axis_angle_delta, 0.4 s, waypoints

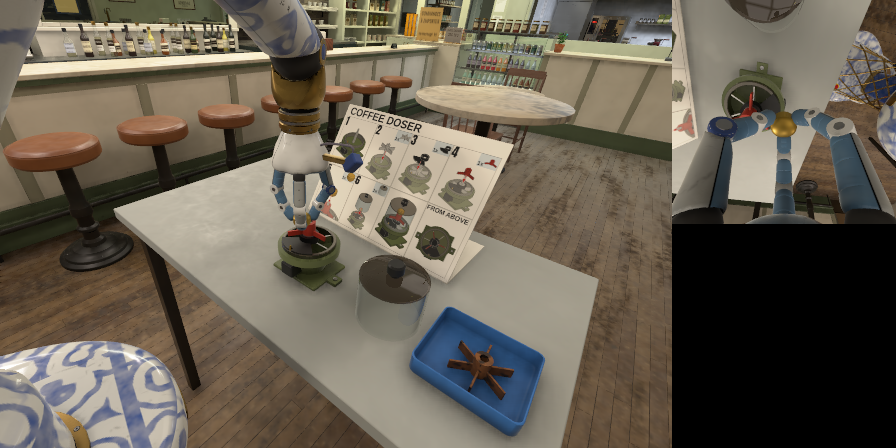R 488 129 988, 1 -1 -100, -99 12 -1, 23, tips 0 -20 146, 17 9 147, -18 10 146. Base. Camera 220 -279 1280, 55 65 -53, 78 -62 4

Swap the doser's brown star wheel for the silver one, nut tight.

position: 4.3 4.1 -0.1; rotation: 0.00 0.01 1.00 16.8; gripper: 0.9; thumb: 0.0 1.1 -0.5; index: -1.6 -0.9 -0.9; middle: 1.6 -0.8 -0.8
base: 0.0 0.0 0.0
